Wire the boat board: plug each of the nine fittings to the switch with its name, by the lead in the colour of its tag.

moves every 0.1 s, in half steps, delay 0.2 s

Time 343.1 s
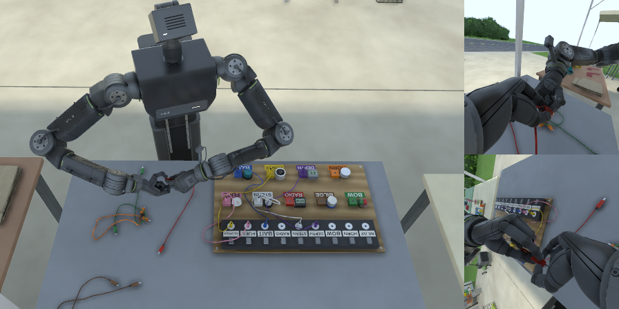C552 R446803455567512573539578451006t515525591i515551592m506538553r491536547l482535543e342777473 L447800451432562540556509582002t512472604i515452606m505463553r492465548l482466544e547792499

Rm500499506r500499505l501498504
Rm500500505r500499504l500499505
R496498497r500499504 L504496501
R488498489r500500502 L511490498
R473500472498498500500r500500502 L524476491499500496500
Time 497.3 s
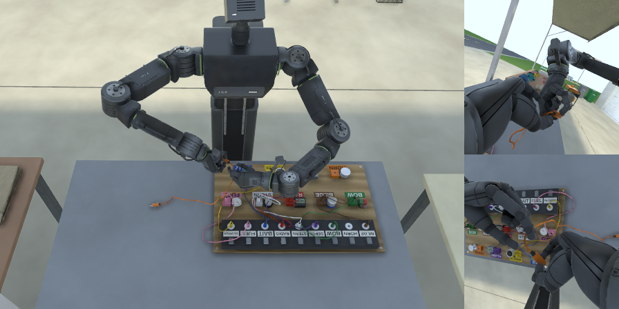C552 R498787466568538562491589455002t515528590i515549591m505538553r492536547l481536543e406736489 L504782454443532576582520553015t512480604i512442605m506463563r492466555l482467550e596777490

hold
hold
hold
hold
hold
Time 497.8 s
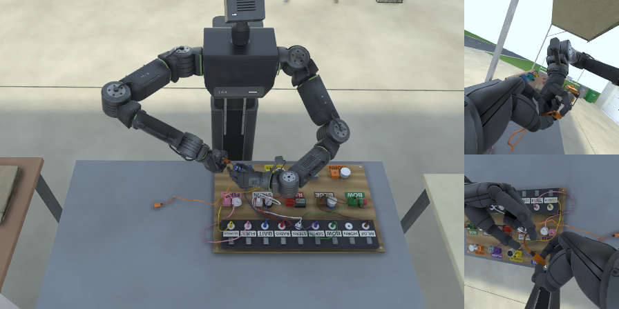C552 R498787466569538562491589456003t515527590i516549591m505538555r492535549l482534545e406736489 L504782454443532576582520553015t512480604i512442605m506463563r492466555l482467550e595777490

hold
Ri500497499m500499501r500500501
hold
L498500510498498500500
L493502515
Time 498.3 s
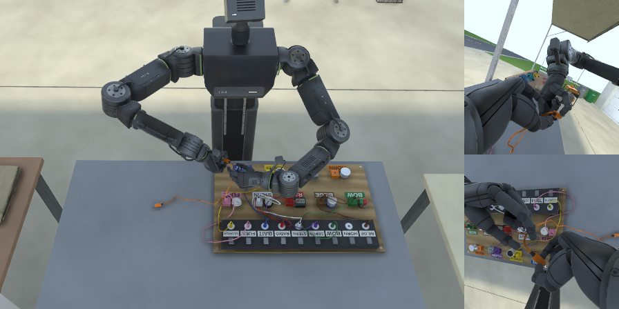C552 R498787466569538562491589456003t515527590i516549591m505537555r492535549l482534545e406736489 L504782454443532576582520553015t512480604i512442605m506463563r492466555l482467550e595777490

L489506522
L486508528500498500500
L484508529
L482508529500498500500
L483508525
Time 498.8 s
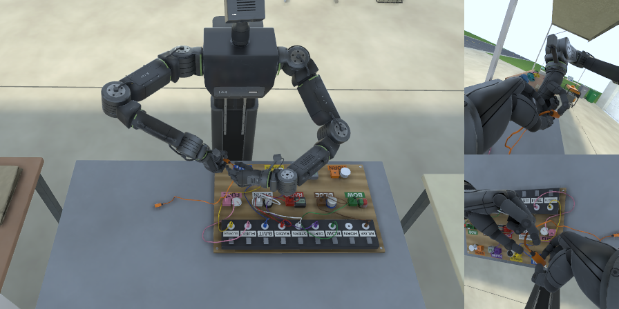C552 R498787466569538562491589456003t515527590i515549591m505537556r492535550l482534545e406736489 L503783456442532575582520554015t512480604i512442605m506463563r492466555l482467550e596778491

L485506521
L490504516
L494502511
hold
L499500506
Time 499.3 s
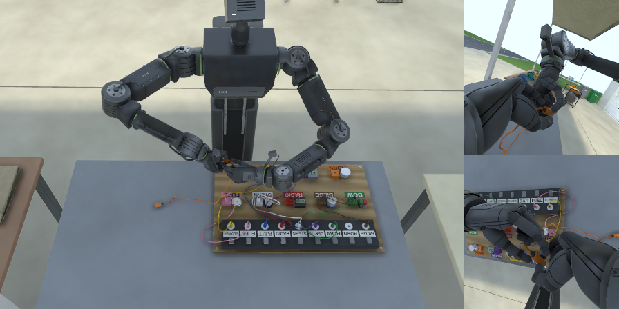C552 R498787466569538562491589456003t515527590i515549591m505537556r492535550l482534545e406736489 L499785460442532575581520555015t512480604i512442605m506463563r492466555l482467550e597780492

hold
hold
hold
hold
hold
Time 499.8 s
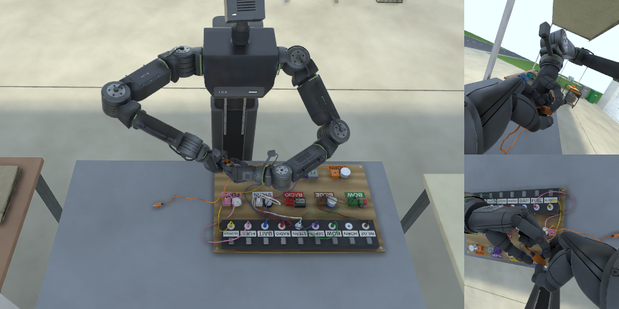C552 R498787466569538562491589456003t515527590i515549591m505537556r492535550l482534545e406736489 L499785461442532575581520555015t512480604i512442605m506463563r492466555l482467550e597780492

hold
hold
Lt500497500i500502500
Lt500495500i500504500
L502500502i500504500
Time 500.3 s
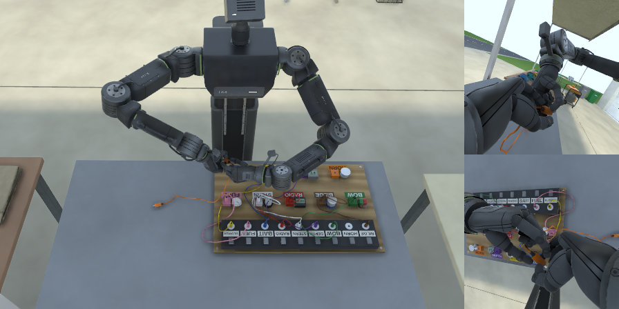C552 R498787466569538562491589456003t515527590i515549591m505537556r492535550l482534545e406736489 L499785461442532575581520555015t512480604i512442605m506463563r492466555l482467550e597780492

Lt500496500i500504500
Lt500496500i500505500
Lt500496500
Lt500496500i501505500
Lt500501500i501505500
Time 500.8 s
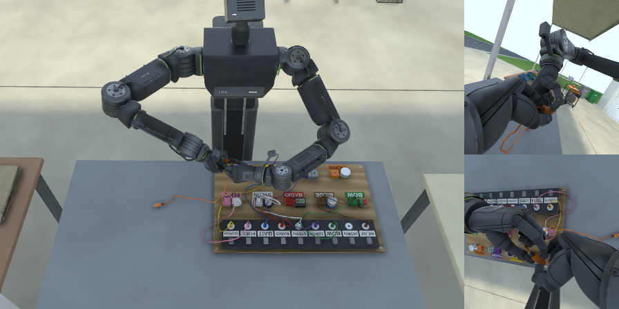C552 R498787466569538562491589456003t515527590i515549591m505537556r492535550l482534545e406736489 L499785461442532575581520555007t513475604i513447605m506463563r492466555l482467550e597780492

Lt500501500i501505500
Lt500495499i500504499m500500499
Lt501489498i501508497m500500498r500500499l500500498
Lt501484496i502512495m500500497r500500497
Ll501500498
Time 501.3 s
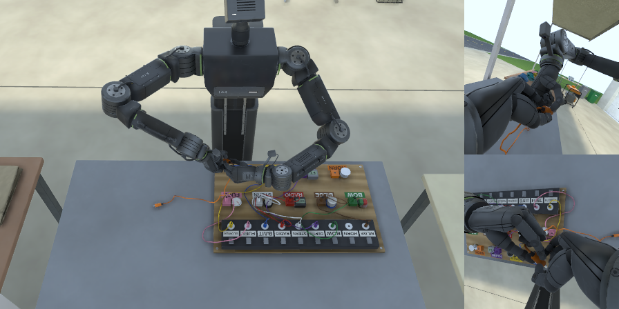C552 R498787466569538562491589456003t515527590i515549592m505537556r492535550l482534545e406736489 L499785461442532575581520555004t512474605i513451606m505463563r492466555l482467550e597780492

Lm500500497l501499498
Lt501490497i501509497r500500498
Lt501493498i501506498m500500497r500500498l500500498
Lr500500498l500500498
Lm500500497r500499498
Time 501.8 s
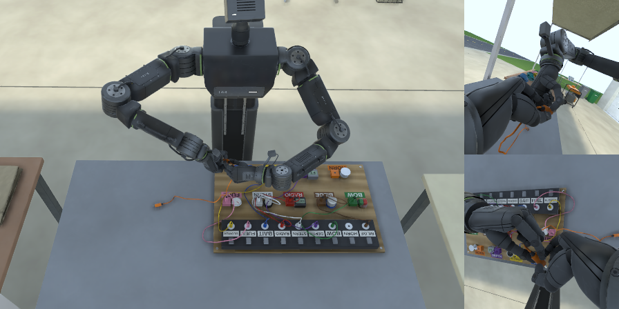C552 R498787466569538562491589456003t515527590i515549591m505537556r492535550l482534545e406736489 L499785461442532575581520555002t512472605i513452605m506463559r492466552l483466547e597780492

Lm500500498l500499499
hold
hold
hold
hold
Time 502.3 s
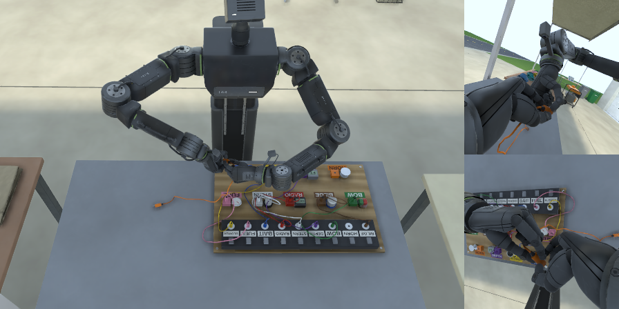C552 R498787466569538562491589456003t515527590i515549591m505537556r492535550l482534545e406736489 L499785461442532575581520555003t512472605i514451606m506463556r492465550l482466545e597780492

hold
Rt500502500i500498499
Rt500501500i500499500
Rt500499500i500501500
Rt500498500i500502500
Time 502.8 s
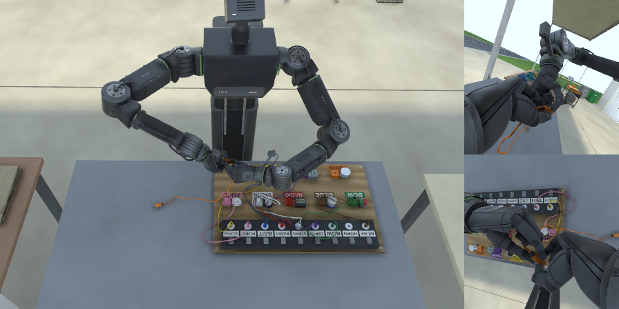C552 R498787466569538562491589456003t515527591i515549592m505537556r492535550l482534545e406736489 L499785461442532575581520555003t512472605i514451606m506463556r492465550l482466545e597780492

Rt500497500i500503500
Rt500497500i500503500
Rt500495500i499506500m500500502r500500502l500500501
Rt500497500m500500504r500498503l500498502
Ri499504500m500500505l500499503
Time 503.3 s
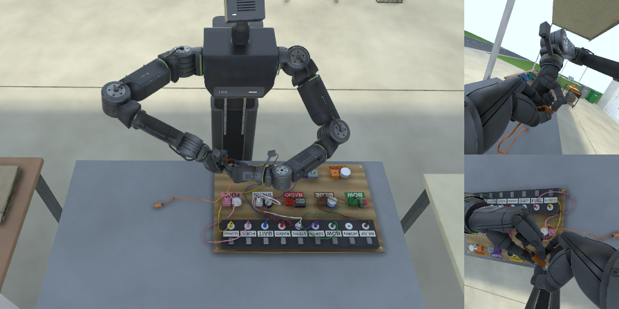C552 R498787466569538562491589456008t515524591i515552592m505537556r492535550l482534545e406736489 L499785461442532575581520555003t512472605i514451606m506463556r492465550l482466545e597780492

Rm500500504r500499503l500499503
R498498500m500500503l500499502
R493494494l500500501
R478492487r500500501l500500501
R459490481498500502500
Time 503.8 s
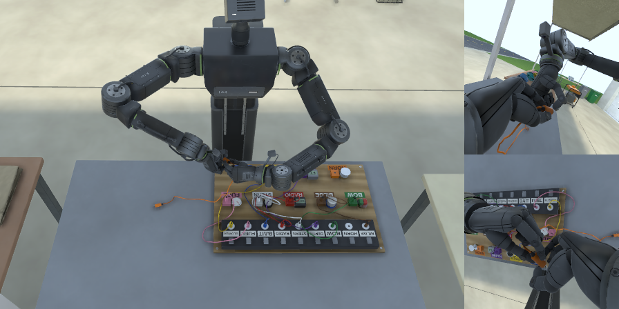C552 R498787465569538562491589456013t514521591i514557592m505536562r492533554l482532549e406736489 L499785461442532575581520555003t512472605i514451606m506463556r492465550l482466545e597780492

R433500478487494505500l500500501
R410518479467482511500
R393540486447472518500e450500555
R383560492434466523500e443502568
R378574497427464526500 Le500494498
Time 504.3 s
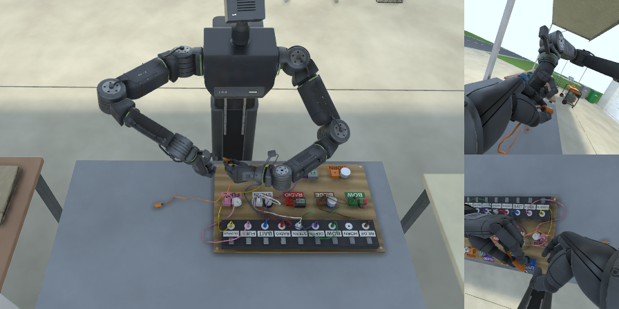C552 R487788461564546561490584447013t514521591i514557592m505536562r492533555l482533550e402737493 L499785461442532575581520555003t512472605i514451606m506463556r492465550l482466545e597780492

R379584501425462527500
R380592506427462528500
R382598508431464526500
R384602508435468525500
R385608511442470525500
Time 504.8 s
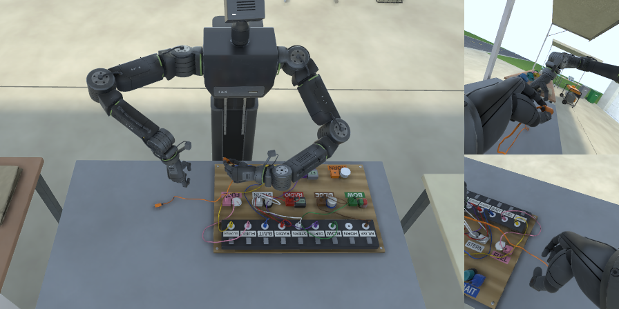C552 R462805459541581543497548412013t514521591i514557592m505536562r492533555l482533550e390739508 L499785461442532575581520555003t512472605i514451606m506463556r492465550l482466545e597780492

R389612513446472523500
R391616512450476522500
R401616514457480520500
R414612513468486516500
R434600513480490510500
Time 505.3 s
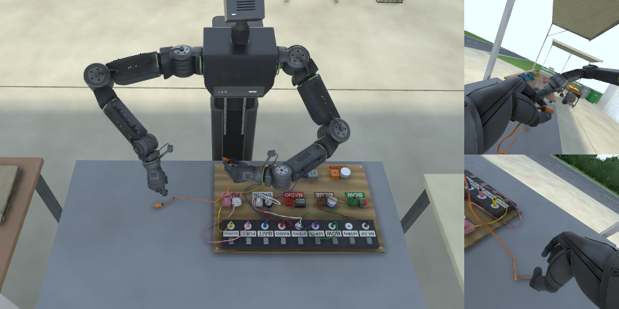C552 R439827459522597514511512401013t514521591i514557592m505536562r492533555l482533550e383747525 L499785461442532575581520555003t512472605i514451606m506463556r492465550l482466545e597780492

R454584513489494506500
R473560511
R490538508
R499520506
hold
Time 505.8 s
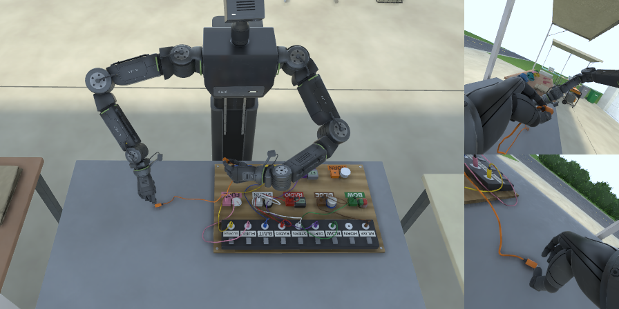C552 R427845460516599503516500401013t514521591i514557592m505536562r492533555l482533550e382752527 L499785461442532575581520555003t512472605i514451606m506463556r492465550l482466545e597780492

R502502502
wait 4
R504498503
hold
hold
hold
R506508493500488500500
R506518483500478500500
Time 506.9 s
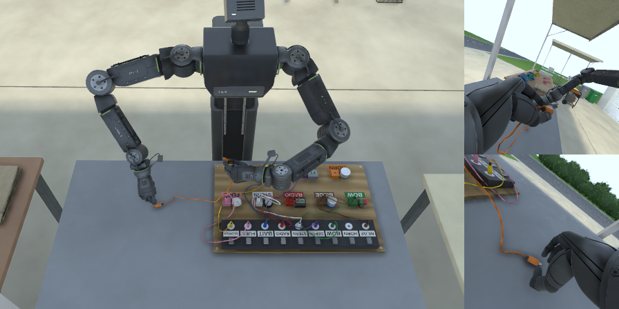C552 R427847461516599503516500401013t514521591i514557592m505536562r492533555l482533550e383753527 L499785461442532575581520555003t512472605i514451606m506463556r492465550l482466545e597780492

R507530477498476500500
R505536477498482500500
R505538485
R504534491
R503528496 L503498505
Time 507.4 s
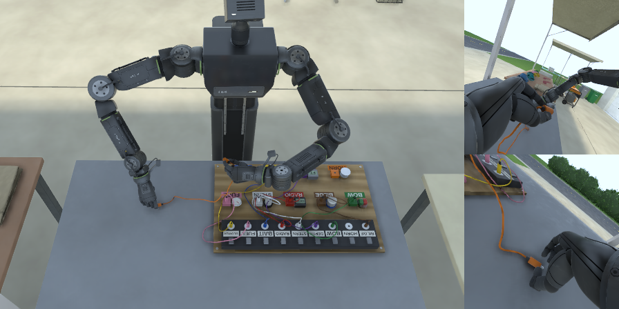C552 R428852457516599505528500404013t514521591i514557592m505536562r492533555l482533550e385755521 L499785461442532575581520555003t512472605i514451606m506463556r492465550l482466545e597780492

R502522500
R502516500
hold
R502504500
hold
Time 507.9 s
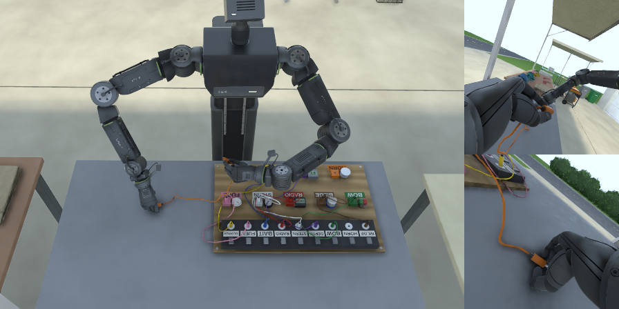C552 R428857456516599505529500404013t515521591i514557592m505536562r492533555l482533550e386759519 L499785461442532575581520555003t512472605i514451606m506463556r492465550l482466545e597780492

R502502502
hold
Rt499500500
hold
hold
Rt500505500i500495500
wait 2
Ri500495501
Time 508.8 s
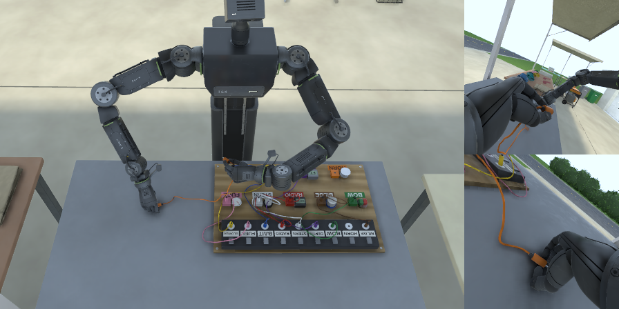C552 R428857456516599504529500404010t514523590i515555591m505536562r492533555l482533550e387760519 L499785461442532575581520555003t512472605i514451606m506463556r492465550l482466545e597780492

hold
Rt500501501i500495501
Ri500497500
Rt500500499i500498499
Rt501503498i501496497m500500498r500501498l500500498
Rt501505497i501495496m500500497r500500497l501500498
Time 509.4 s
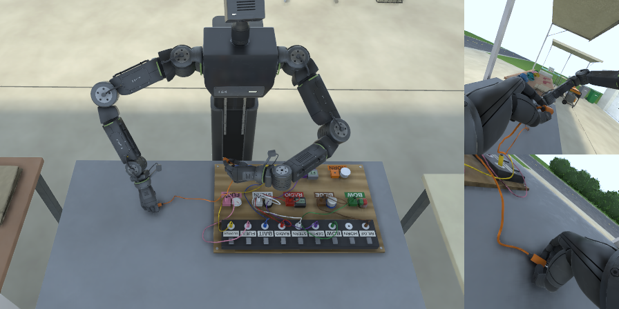C552 R428857456516599504529499404004t514526590i515549592m505536562r492533555l482533550e387759519 L499785461442532575581520555003t512472605i514451606m506463556r492465550l482466545e597780492

R502494502i501495497 L510498500498498500500
R504482503t501506498i501494498m500500497r500500498l501501498 L525498497499492496500
R510460502t500504499i500495499m500500497r500500498 L551498492501480486500
R522432503t500502500i500497500r500500498l500500498 L581502484502464470500
R544408505500498500500i500498499m500500497r500500498l500500498 L608506480503448458500
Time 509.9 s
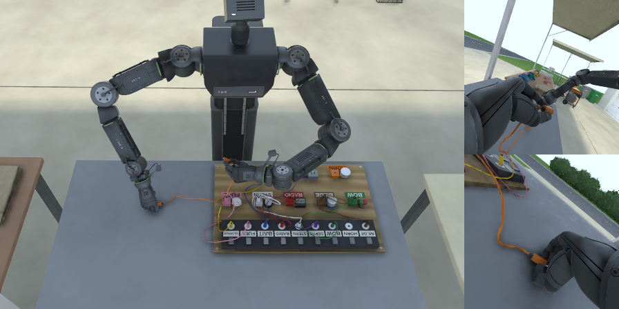C552 R428857456516599505529500404002t515527589i516548590m505537559r492533553l483533548e386759519 L499785461441533574581520555003t512472605i514451606m506463556r492465550l482466545e598779493

R573392505503496496500r499501498e490456510 L630510474505438448500t501491498i501508498e622400562
R601388505506492493500l500501499e496468499 L643514473506432444500t501490497i501509497
R624392504508490489500t500504499i501496498m500501499 L649516470506430442500t501489497i501510497m500500498r499499499l500500499
R637400500511488486500m500501499r500501499l500501499 L654520467508428442500t501487496i502512496r499499498
R645412500516488483500t501505498i501495497m500501498 L657522463508428442500t501486495i502513495l500499498
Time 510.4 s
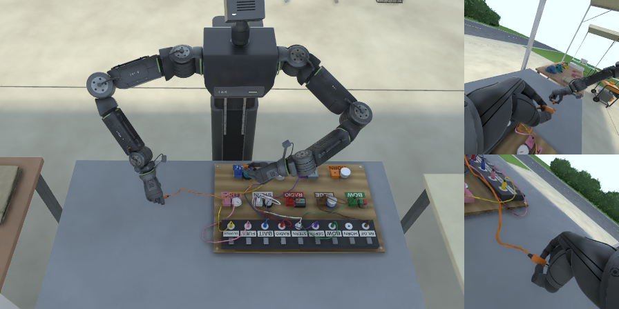C552 R438840456517598505530500405003t515527590i515548592m505537555r492534549l482534545e384751521 L520788456431549554560498580002t512472605i513451606m506463556r492465550l482466545e618765503

R650420497519490479500t501505498i501494497r500501498l500501498 L659526462508428442500m500499498
R654428498521492478500t501506498 L659530462508430444500r500500499
R658434496524494474500i501493497e555486403 L659536462510430445500
R660440495527496471500t500507497r500501499e568488398 L659540462510430445500
R661446493529500469500e579492398 L657544462509432447500
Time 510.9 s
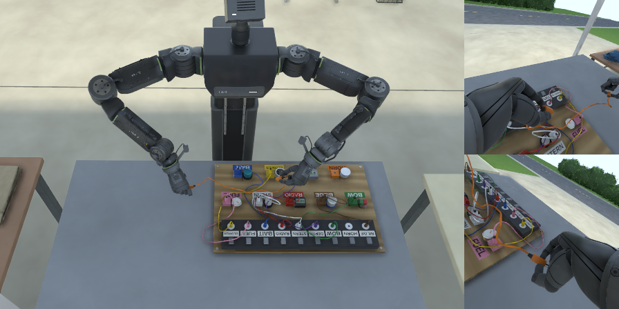C552 R466823456527595517536506407003t515527590i515548591m505538553r492535548l482535543e389748509 L550793448436573525512478597002t512472605i513452606m506462553r491464548l482465543e631750517

R661450493533502468500e588494400 L655548461509432449500
R661454493538502465500 L653554461509434449500
R661456493542504464500 L651560460508434451500
R659460493547506463500 L647568461508436453500
R659464493551508460500 L641578462507436455500e478516457
